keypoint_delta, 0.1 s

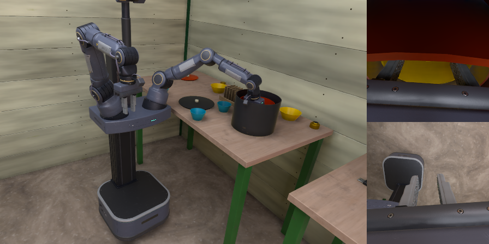R -203 434 972, 0 100 0, -66 0 -75, 30. L 462 594 1373, 25 94 24, -69 -1 73, 75. Base. Camera 681, 3 44 90, 100 -6 0

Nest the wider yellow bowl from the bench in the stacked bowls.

R500500500 L500478501501500499501500499
